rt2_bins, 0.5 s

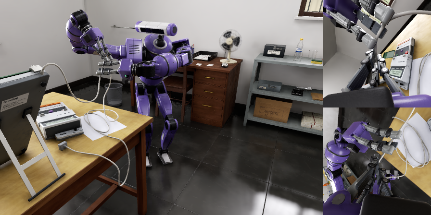R 517 -403 1110, 30 48 -82, -37 -73 -57, 3. L 580 -439 1069, -38 -92 -2, -59 26 -76, 3. Camera 1815 -474 1376, -88 26 -40, 28 96 1

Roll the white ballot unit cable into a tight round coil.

0 128 128 128 128 128 128 178 128 128 128 128 128 128 255
